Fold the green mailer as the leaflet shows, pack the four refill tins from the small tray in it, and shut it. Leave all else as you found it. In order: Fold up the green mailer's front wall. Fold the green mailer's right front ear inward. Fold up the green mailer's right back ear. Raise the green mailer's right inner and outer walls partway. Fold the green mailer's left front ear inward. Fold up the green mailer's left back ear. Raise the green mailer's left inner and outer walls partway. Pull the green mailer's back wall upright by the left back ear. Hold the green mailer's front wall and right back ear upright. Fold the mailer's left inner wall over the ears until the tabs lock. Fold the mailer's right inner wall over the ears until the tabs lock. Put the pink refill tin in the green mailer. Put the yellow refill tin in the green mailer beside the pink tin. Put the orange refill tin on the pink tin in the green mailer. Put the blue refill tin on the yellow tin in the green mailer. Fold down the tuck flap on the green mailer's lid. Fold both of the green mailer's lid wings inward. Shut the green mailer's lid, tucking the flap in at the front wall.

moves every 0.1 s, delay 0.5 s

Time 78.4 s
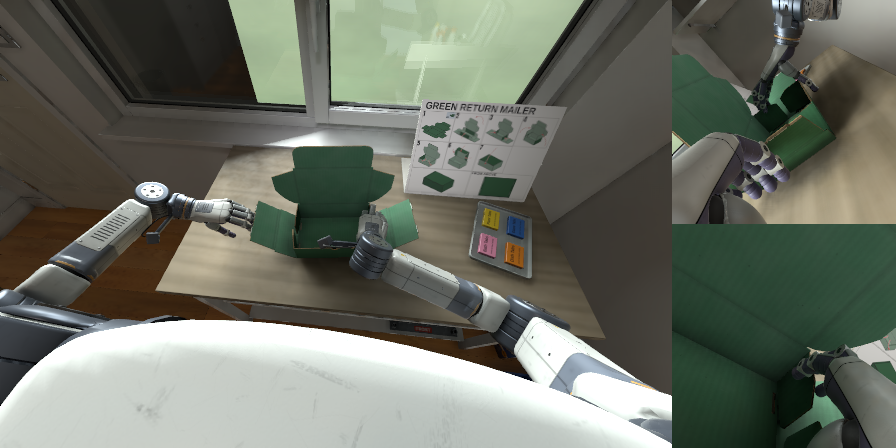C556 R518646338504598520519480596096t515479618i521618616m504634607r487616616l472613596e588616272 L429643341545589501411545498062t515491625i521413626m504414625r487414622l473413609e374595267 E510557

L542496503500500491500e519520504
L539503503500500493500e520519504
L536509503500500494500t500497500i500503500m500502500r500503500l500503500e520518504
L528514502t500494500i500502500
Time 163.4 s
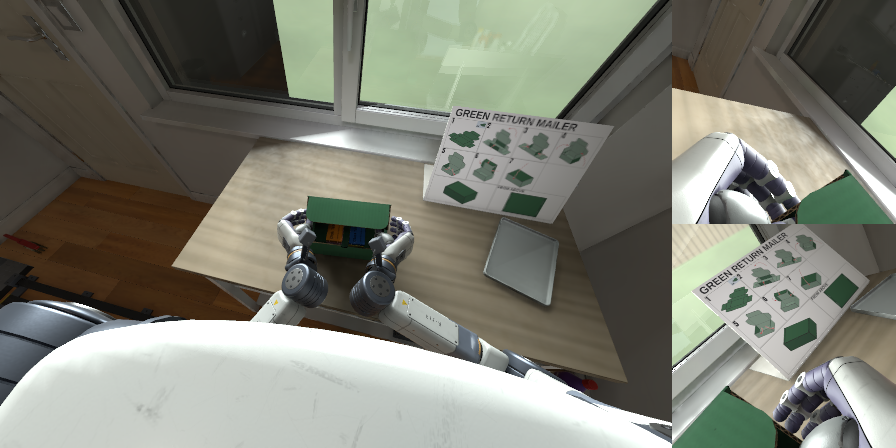C556 R531626337481537591598500521027t515527624i521570625m505568625r487568621l472570609e585627248 L478625343538537585591500459000t515462624i522447625m504447625r488441621l473450610e430631233 E510557

R519489485491489491500
R524487498487484488500
R523485508485482486500t500495500i500505500m500505500r500504500l500505500 L501501500
R515482514484481485500r500504500e536473525
R508480516484480485500e529472534
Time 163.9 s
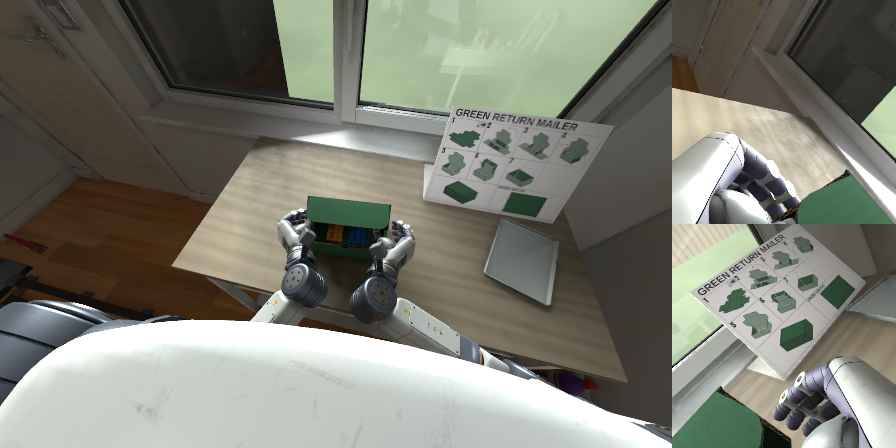C556 R531625332480538590598500522034t515522624i521571625m504572625r487572621l472575610e584628243 L478625343538537585591500459000t515462624i522447625m504447625r488441621l473450610e430631233 E510557

R502479516484480485500e519475538
R498479516483480485500e511476541
R493479516483480486500e504476544
R489482515483481486500t500497500i500503500m500503500r500503500l500503500
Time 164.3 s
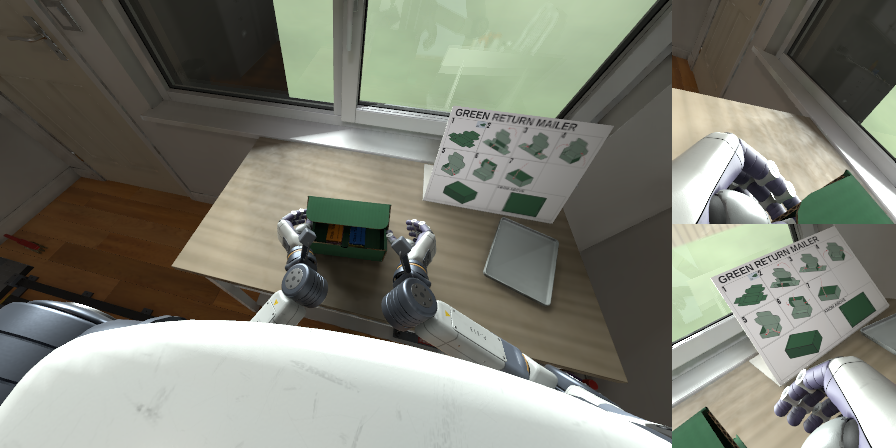C556 R539620330470556577590490542043t515518624i521576625m504576625r487577621l473579610e599621243 L478625343538537585591500459000t515462624i522447625m504447625r488441621l473450610e429631233 E510557

R485484514482481487500
R480487513481481488500
R475489512480481489500
R470492510479481489500e472476548
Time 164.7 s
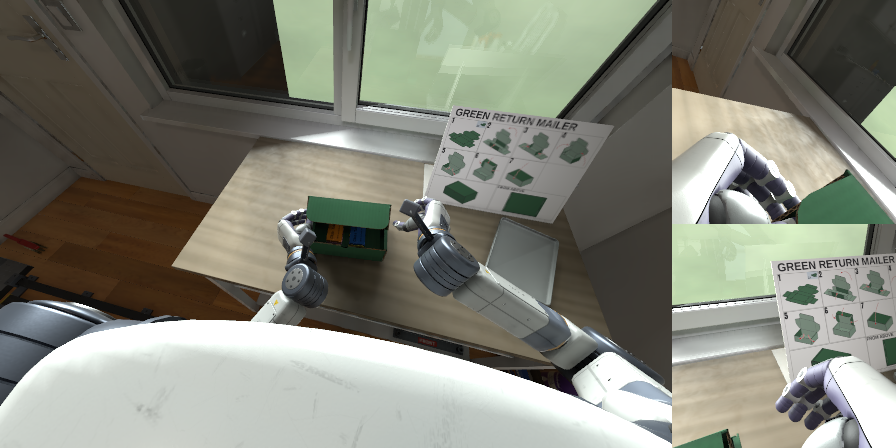C556 R541612335467579552571485569050t515515624i521579625m504579625r487580621l473582610e608610258 L478625343538537585591500459000t515462624i522447625m504447625r488441621l473450610e430631233 E510557

R466494509478481490500e474465548
R464497508479482491500i500499500m500499500l500499500e477457545
R463506505483485492500e477460537
R464516501488489493500e476471527
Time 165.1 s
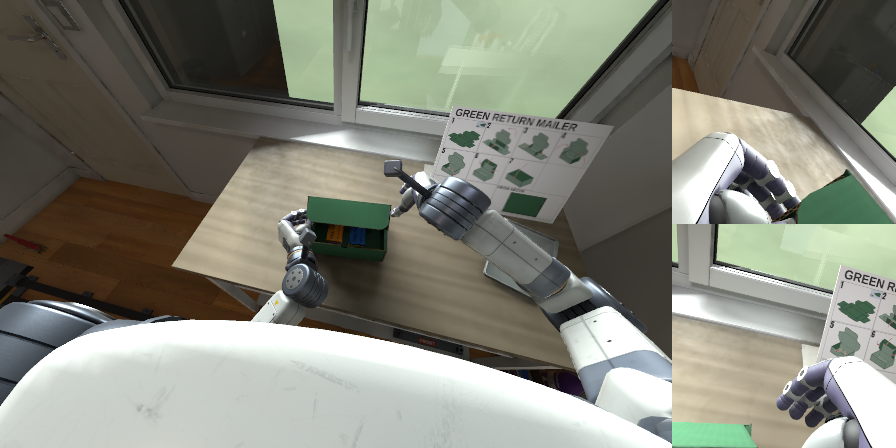C556 R535606340473594520546494588055t515512624i521582625m504582625r487582621l472585610e604601278 L478625343538537585591500459000t515462624i522447625m504447625r488441621l473450610e430631233 E510557

R473521498494494496500e484484515
R482520497500498499500t500502500i500499500r500499500l500499500e492498505 Lt500495498i499506498
R492515498503500500500m500499500e498505499 Lt500498500i500502500
R498509500505500500500t500501500m499500500r500497500l500497500e501505497 Lt500501500i500499500m500499500r500499500l500499500
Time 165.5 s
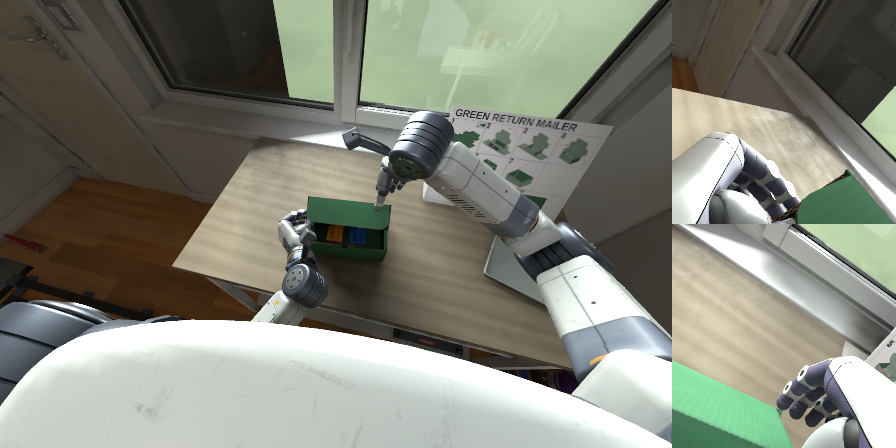C556 R522604342488598484521518596055t515512624i521582625m504582625r487582621l473585610e593587298 L478625343538537585591500459000t515462624i522447625m504447625r488441621l473450610e430631233 E510557

R500506501509500500500t501505500i500498500m500499500r500494500l500495500e504504496 Lt500503500i500497500m500496500r500496500l500496500
R500505500511500499500t501508500i500496500m500498500e505503497 Lt500505500i500494500m500494500r500494500l500495500
R500503499508500499500i500497500 Lt500512500i500486500m500488500r500490501l500481500
Rt501507500i500496500m500497500r500497500l500497500 L499499499t500504500i500493500m500494500r500497501l500489500
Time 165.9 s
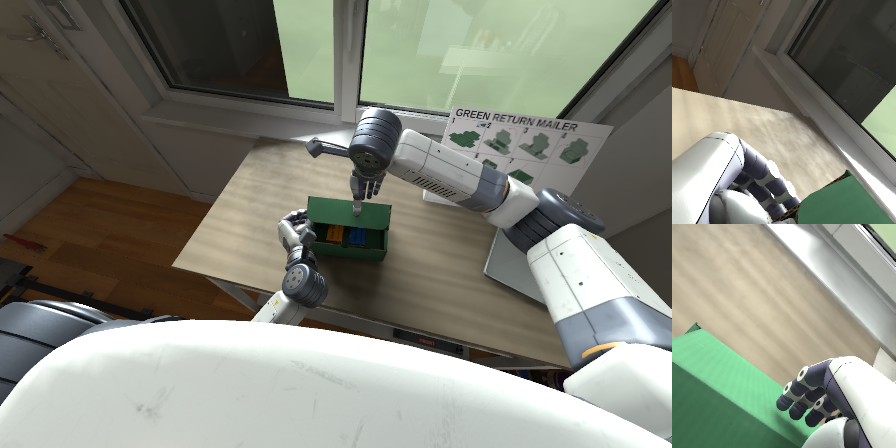C556 R510611342497596473513527596054t515512624i521581625m504581625r487582621l473584610e586579305 L478625342538537585591500459000t515462624i521447625m504447625r488441621l473450610e430631233 E510557

Ri500496500r500497500 L496498490t500510500i500490500m500489500r500493501l500487500e488496498
Rt501506500 L491497482499501501500t501506500i499496500m500495500r500498500e473493498
Rt501504500i500498500 L484497484497508504500t501515499i499488500m500488500r500490500l500488500e456487499
Ri500498500m500498500l500498500 L478498492495516507500t500509500l500490499e443481504
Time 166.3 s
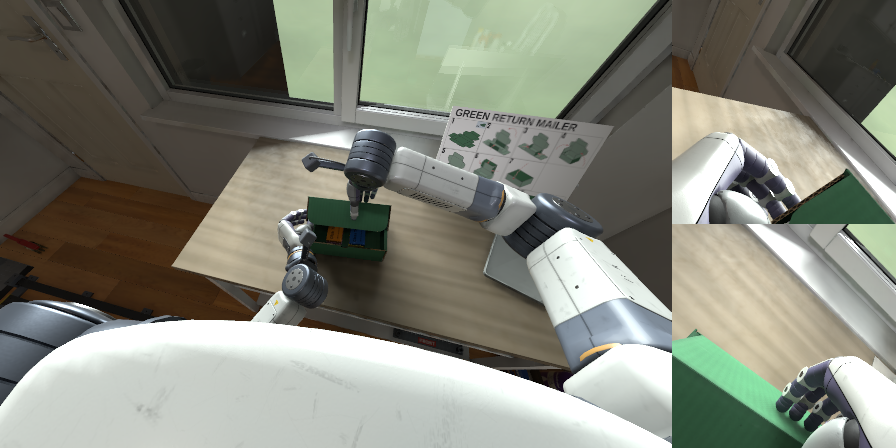C556 R510614342498599484513516598050t514515624i521579625m504580625r487577621l473579610e587581304 L478626343538537585591500459007t515465624i522444625m504443625r488437621l473446609e430631233 E510557

Rt501502500 L478498501494521509500t500505500e434475516
Ri500498500 L481499508493523511500t500503500i500496500m500496500r500496500l500495500e431468528
Rt500501500i500499500m500499500 L486501512493524511500i500497500m500497500l500497500e436463537
L491503513493525511500t500502500
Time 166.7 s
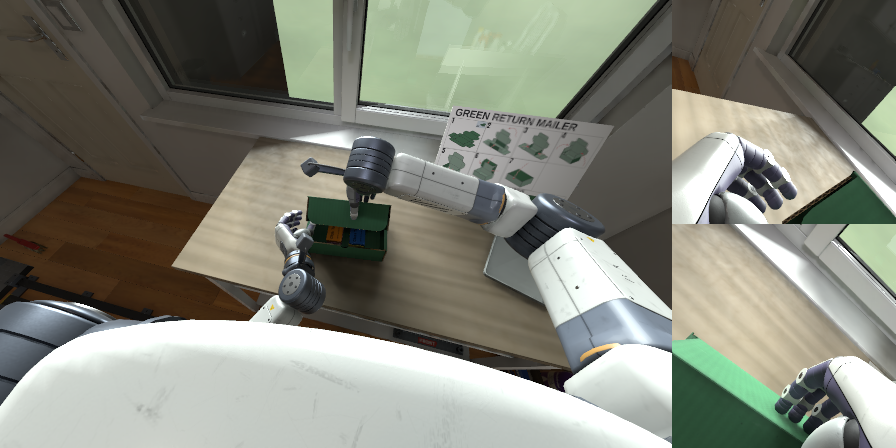C556 R510614342498599487513513598046t514517624i521577625m504578625r487574621l473576610e587581304 L476625338538538584591500459029t515476624i521432625m504431625r487429622l472429610e424630232 E510557

R500501500r500501500 L497504512492525511500
Rt501501500 L501505512492525512500
Rr501500500 L504506512492525512500
L506507512492525511500
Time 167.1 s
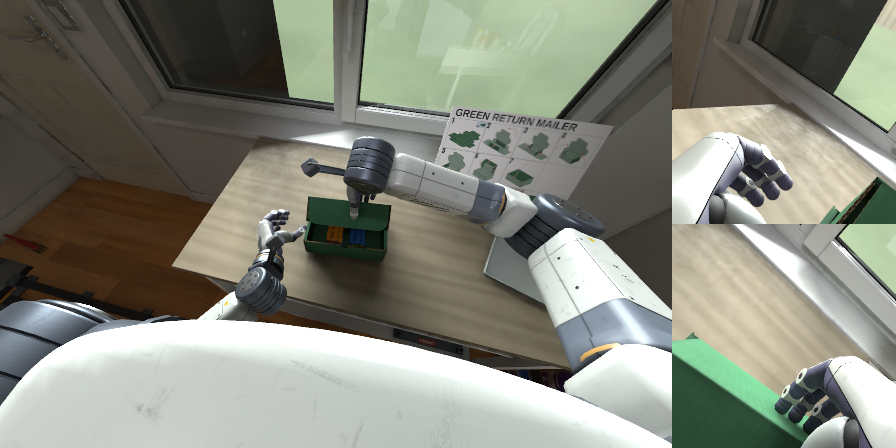C556 R510614342498599487513513598046t514517625i521577625m504578626r487574622l472574610e587581304 L469625337554550568576506435048t515485624i521422625m504422625r487421622l472419609e398620238 E510557

L507508512492524511500
Rr499500500 L507508512493524511500
L507507512493522510500
L507506510494519509500
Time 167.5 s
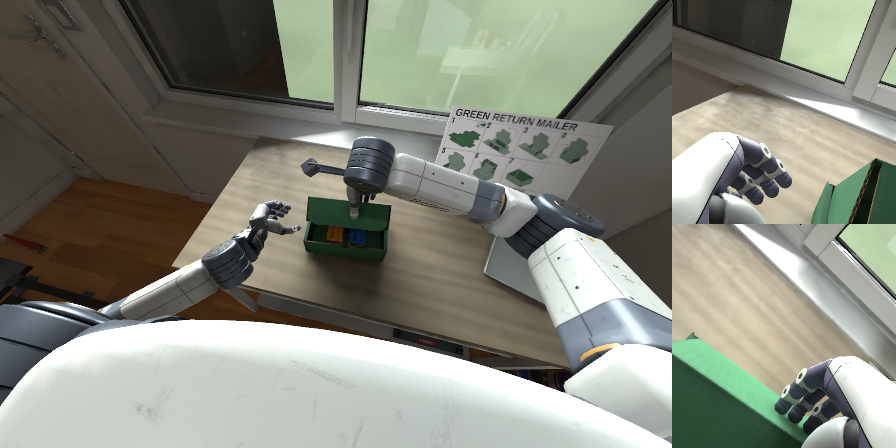C556 R510614342498599487513513598046t514516625i521577625m504578626r487575622l472574610e587581304 L467627341564566539546508412052t515487624i521420625m504420625r487419622l472417609e378602256 E510557

L505504506497512505500
hold
hold
hold
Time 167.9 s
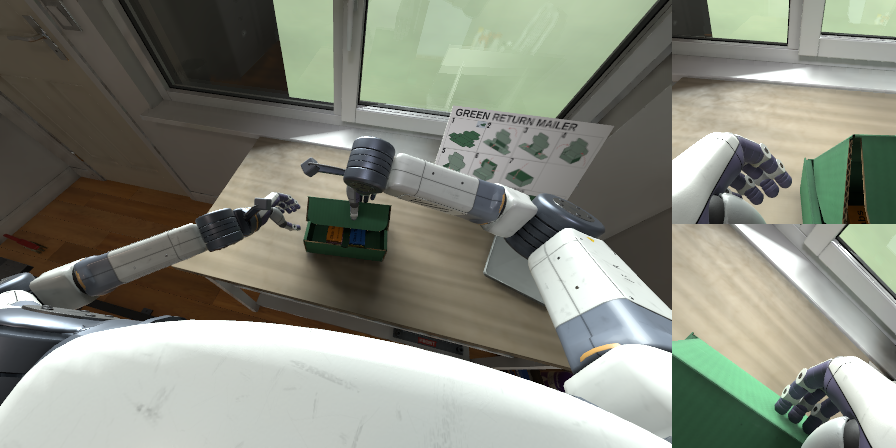C556 R510614342498599487513513598047t514516625i521577625m504578626r488574622l472574610e587581304 L470630345561579509511503401052t515487624i521420625m504420625r487419622l472417609e372589273 E510557

hold
L508505500
L515510499
L512514499499499500500
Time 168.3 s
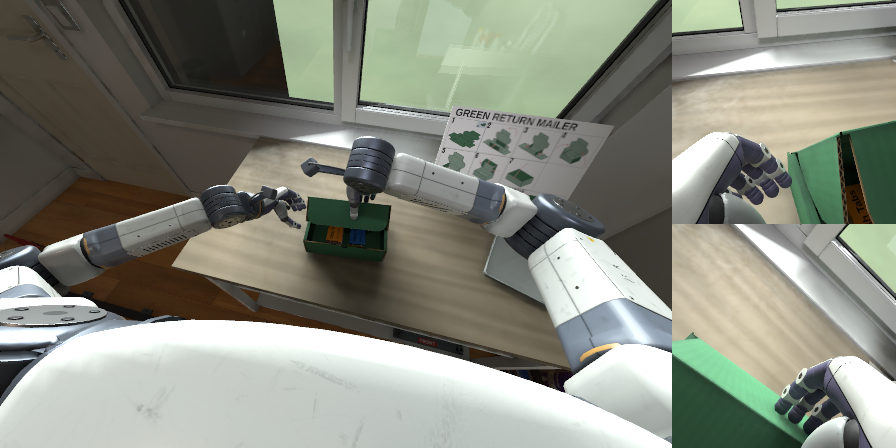C556 R510614342498599487513513598047t515516625i521577625m504578626r487574622l472574610e587581304 L471632347554584494492498400052t515487624i521420625m504420625r487419622l472417609e373585281 E510557

R500501500501500500500t500501500i499500500 L504514500
R501504498505500499500i499500500 L500513500e502502500
R503507495509500499500t501502500i500499500r500499500l500501500 L500515499
R503511494515500498500t501508499i501496499m500498499r500497500l500500499 L501514499500500501500
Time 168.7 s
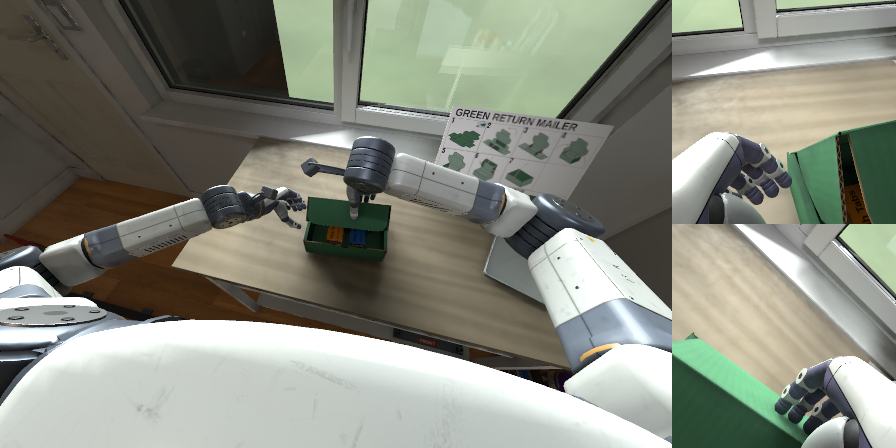C556 R510614342498599487513513598047t515516625i521577625m504578626r487574622l472574610e587581304 L472633347554584494493498400052t515487624i521420625m504420625r487419622l472417609e374587281 E510557

R502513494520500497500t500509499m500497499 Lt495498501
R500515493522500497500i500496500r500499500l500499500 L503513499t493498501
R500515493521500497500m500498500r500499500l500499500
R501516492520500497500i500496500m500498500r500498500l500498500 Lt492498500
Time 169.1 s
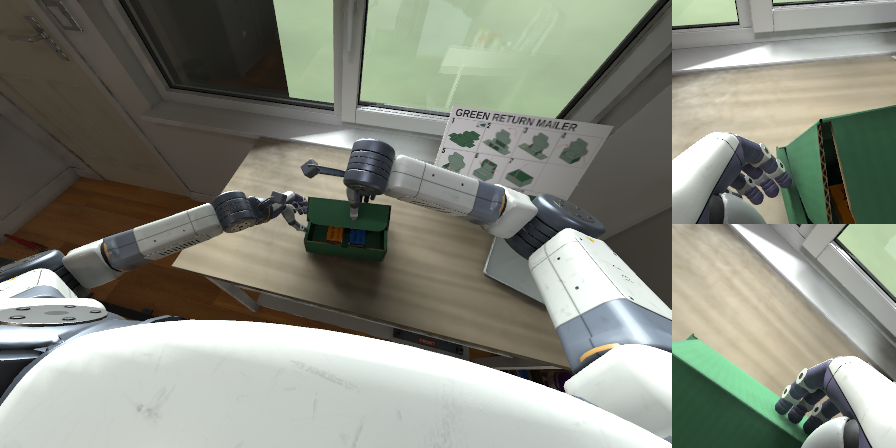C556 R510614342499600490513510599047t514516625i520577625m504578626r487574622l472574610e588581304 L475637348555583494493497400053t517488624i521420625m504420625r487419622l472417609e377590282 E510557

R501519492519500497500t499504500m500498500e497512495 Lt491498500
R500520492518500498500t498504500i500496500m500498500r501498500l500498500e495512496 Lt490497500
R500520493517500498500t499503500i500498500m500499500r500499500l500499500e494513495 Lt489497500
R501520493515500498500t500501500i499500500m500501500l500501500e493514494
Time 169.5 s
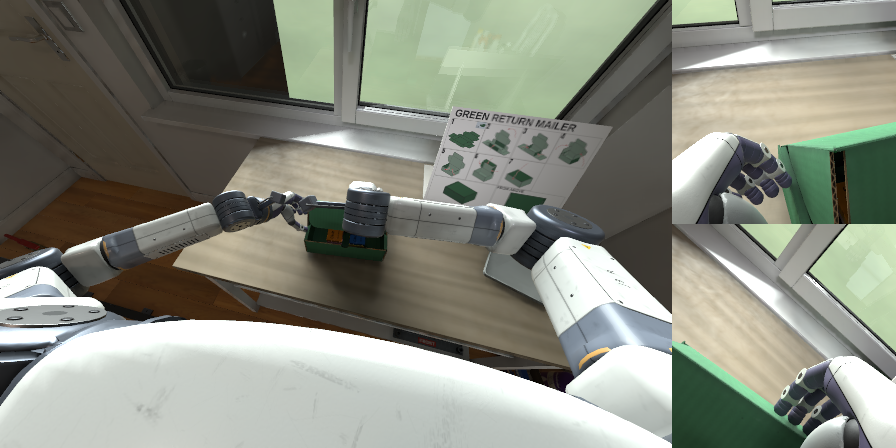C556 R510619340502599516512483598039t516521624i521575625m504576625r487572621l472574609e589585302 L475637348555583493493497400053t519488624i521420625m504420625r487419622l472417609e376590283 E510557

R501519494512500498500t500500499i500501500m500501500r500501500l500501500e493512495 L503512499t488497500i501500501
R501514495504500499500t500498500i500503500m500503500r500503500l500503500e496507497 L500502499t488497499
R501506497494501501500t500501500i501500500m500501500r500501500l500501500 L496491499t488497499i501500500
R501502497486501502500t500499500i500501500m500502500r500502500l500502500 L487481500t497499499
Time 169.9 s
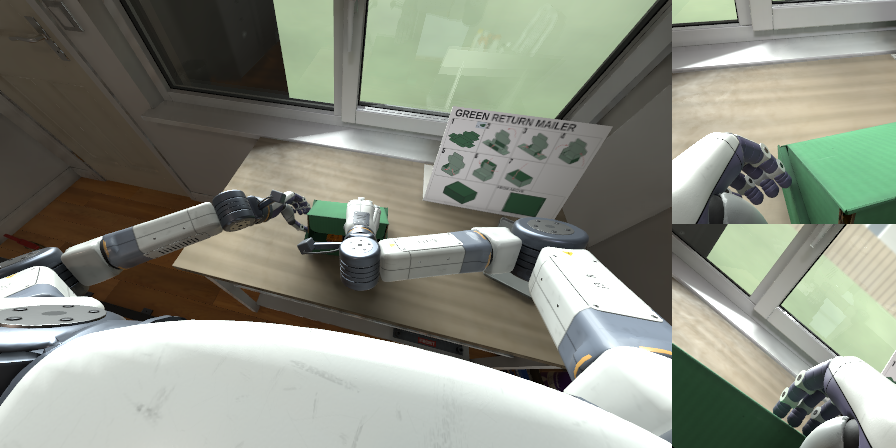C556 R510624337505591540511459591036t516522624i521573625m504574625r487571622l472572609e588590300 L475637348555583493493496400053t519488624i521420625m504420625r487419622l472417609e376590283 E510557

R500501496483500502500t500495500i500505500m500505500r500506500l500507500 L478476499t506502500
R499503494483500502500t499492500i499507500m500507500r500511500l501509500 L482485499t507502501
R499506494483500502500t499494500i499505500m500506500r500508500l500509500e504499499 L493494499t506502501
R499510496485500502500t499496500i499504500m500504500r500505500l500504500e503499499
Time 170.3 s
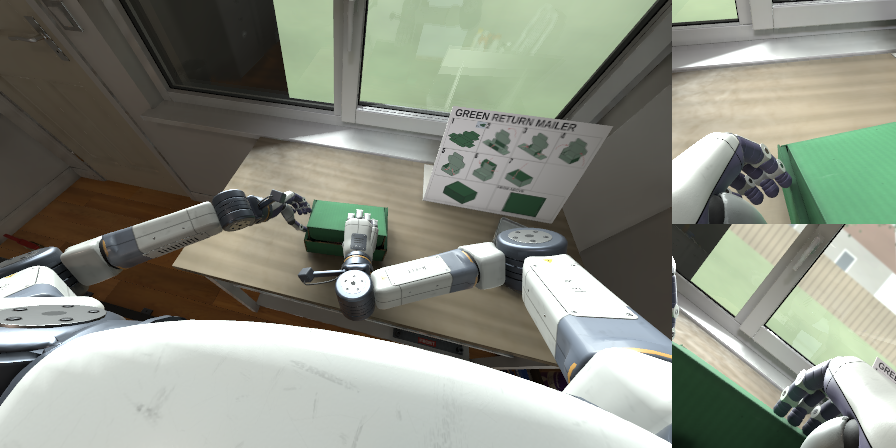C556 R509631333507582557509443581040t516520624i521575625m504575625r487572622l472573609e586594298 L475637348554584492493496400051t511486625i521419626m504420625r487419622l472417609e376589283 E510557

R500512497487500502500r500501500l500503500e503500498 Lt501500500
R500512498491500502500
R500512499494500501500t500499500i500499500
R500511499i500498500m500498501
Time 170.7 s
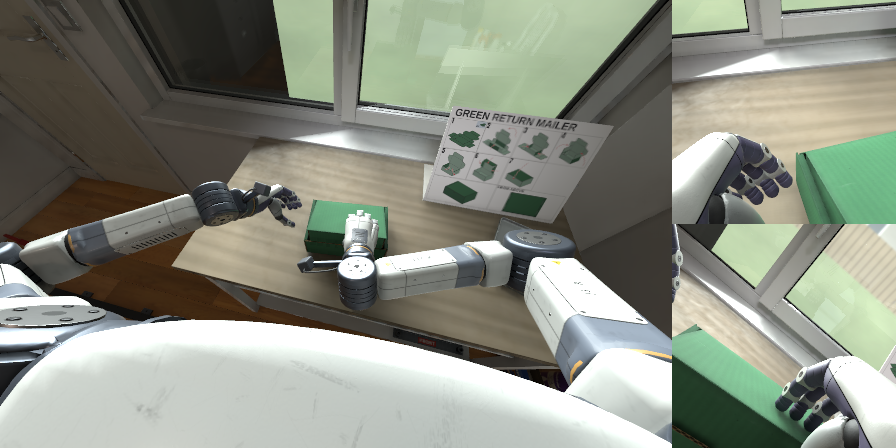C556 R509632330505593538511462592053t516515624i522582625m504583625r487580622l473580609e587595296 L468629347554584494493497400051t512486624i521420625m504420625r487419622l472417609e371581280 E510557

R500509500
R500505500499500500500i500498500m500496500
Ri501498500m500496500
Ri501497500m500495500
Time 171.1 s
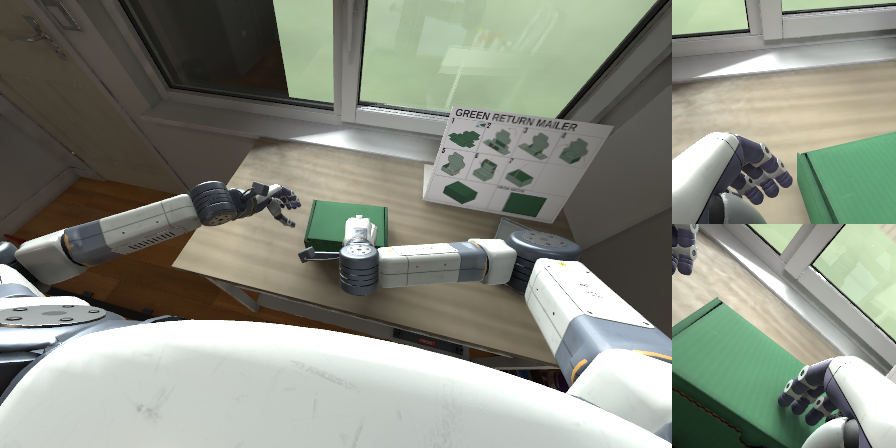C556 R509636328502598520512480597061t515511624i521586625m504588625r487584622l473586609e588595295 L468629347554584494493497400052t515487625i521420625m504420625r487419622l472417609e370580280 E510557

Rm500494501 L500501501
Rm500494501
Ri501497500m500493501
R500500499498499501500 L500493501502503503500
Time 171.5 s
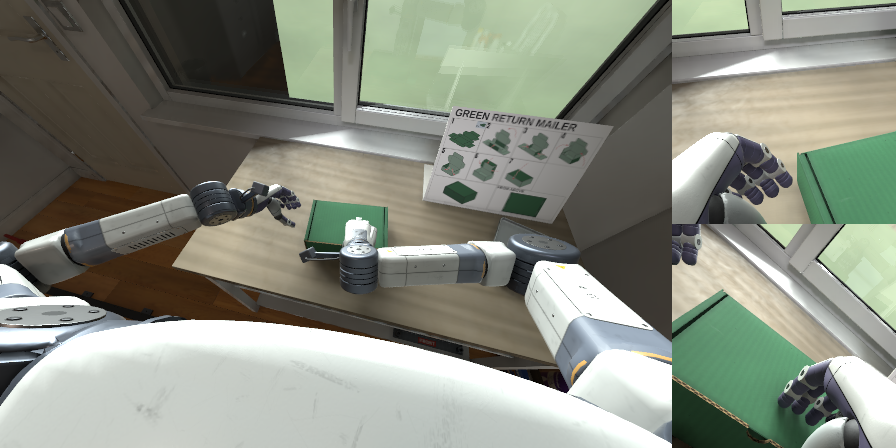C556 R509638328502598518512481597061t515510624i521585625m504588625r487584622l473586609e588596295 L468629347554584494493497400052t515487625i521420625m504420625r487419622l472417609e370580280 E510557

R500489499497497502500i500498500m501493500 L501480501504507509500
R508478500497496503500t500487500i499513500m501507500r500513500l500508498 L495472498507512516500t500512500i500488500m500488500r500488500l500489498
R522471502497494504500t500482500i499517501m500518500r500515500l500513496e533477495 L485473491509516520500t500521500i500479500m500479500r500480500l500482495
R537473502496492504500m500517499r500513499e550470484 L478480487508517520500r500482500
R548478502496492505500i500507499r500507499e561468469 L476487487507514517500
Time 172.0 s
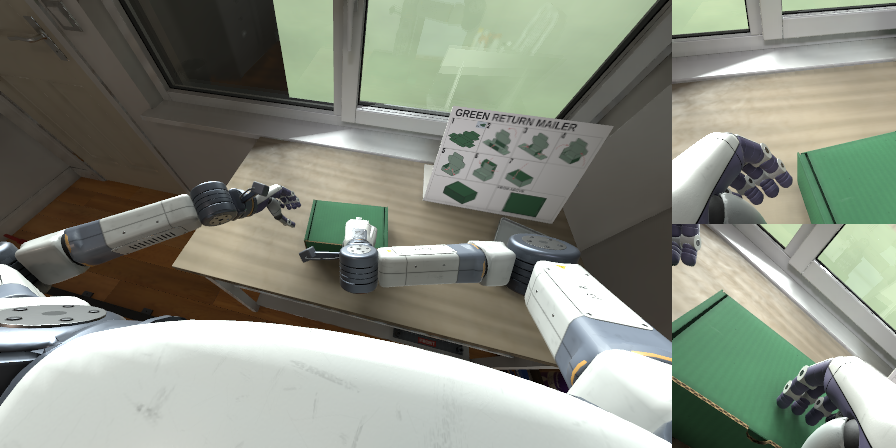C556 R509638328502598519512481597060t515510624i522583625m504587625r487584622l473586609e588596295 L468629347554584494493497400052t515487625i521420625m504420625r487419622l472417609e370581280 E510557

R554483502496492505500r500503500l499503499e563467457 L481494491505510512500
R556485503496492505500e560464449
R553485503496493505500e549465448 L498500499
R549486503496493505500e539467449
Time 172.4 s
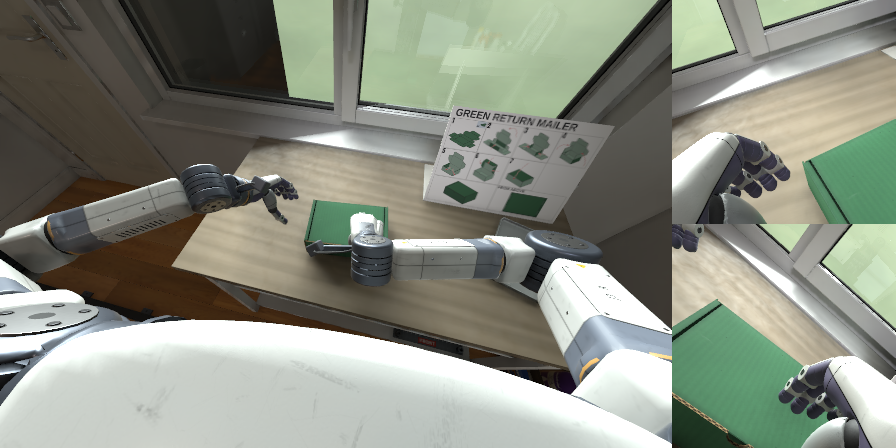C556 R513631327498599515507485599080t515499625i521594626m504593626r487595622l473594607e596591294 L464620345535593495478503403076t515498625i521407626m504408626r487407622l472406607e369574282 E510557

R542489502497494504500e528473456
R532491502498496503500e518480467
R520494501499497502500
R509497501
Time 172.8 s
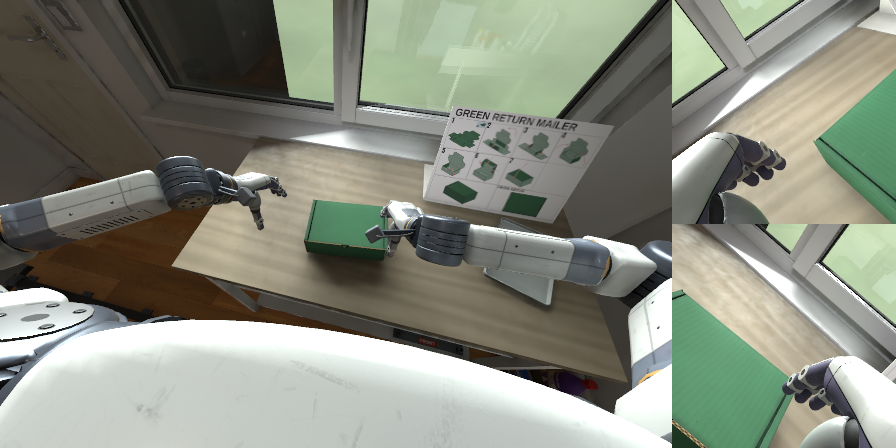C556 R534623329490599508496491600094t515492624i521601625m504601625r487602622l472600604e621576278 L456617342517598498462505407094t515508624i521399625m504399625r487398622l472399604e365566279 E510557

hold
hold
R500501500
hold
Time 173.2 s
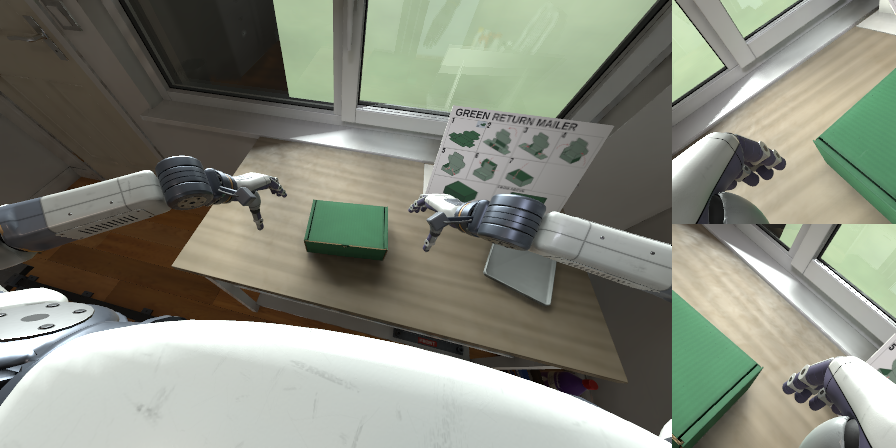C556 R551618329484599503488495599094t515492624i521601625m504601625r487601622l472601604e634565260 L456617342517598498463505407094t515508624i521399625m504399625r487398622l472399604e365566279 E510557

hold
R500501500
hold
hold
hold
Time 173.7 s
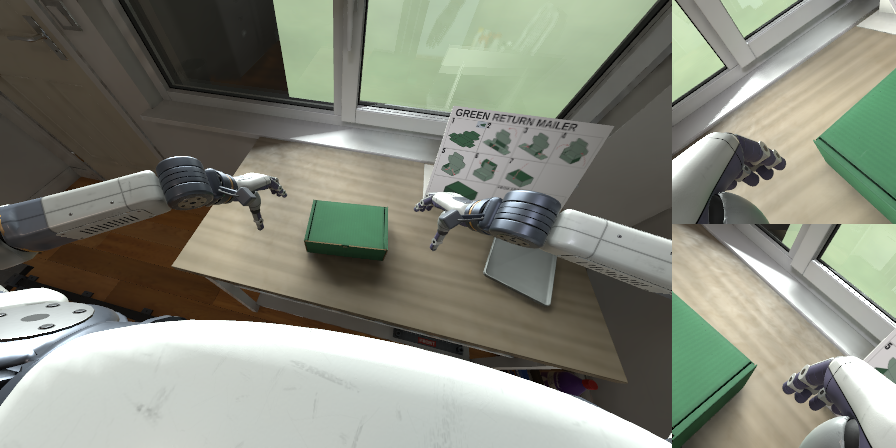C556 R554617329483598502486495599094t515492624i521601625m504601625r487601622l472601604e635564257 L456617342517598498463505407094t515508624i521399625m504399625r487398622l472399604e365566279 E510557

hold
hold
hold
hold
hold
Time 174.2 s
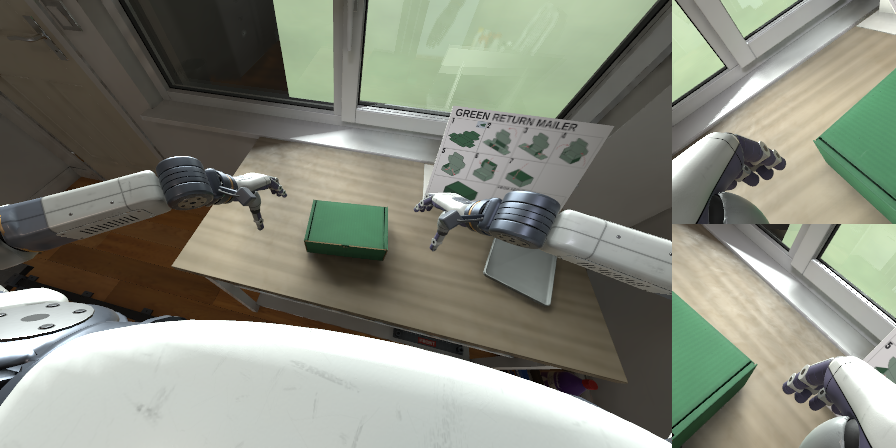C556 R554617329483598502486495599094t515492624i521601625m504601625r487601622l472601604e635564257 L456617342517598498463505407094t515508624i521399625m504399625r487398622l472399604e365566279 E510557

hold
hold
hold
hold
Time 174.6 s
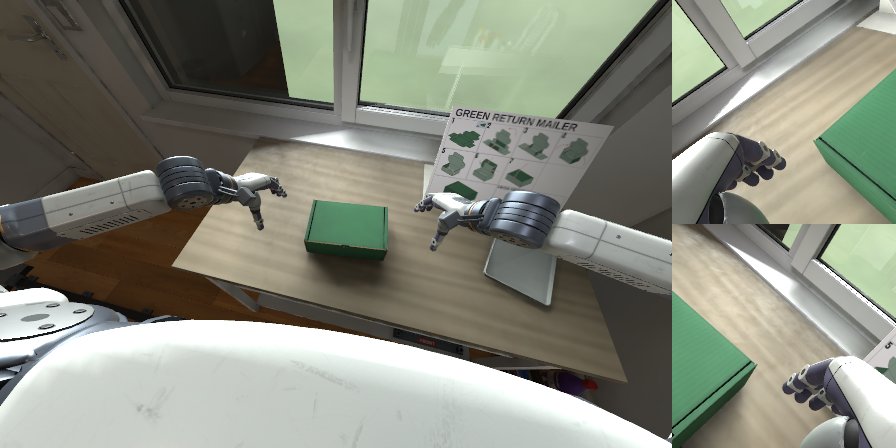C556 R554617329483598502486495599094t515492624i521601625m504601625r487601622l472601604e635564257 L456617342517598498463505407094t515508624i521399625m504399625r487398622l472399604e365566279 E510557

done
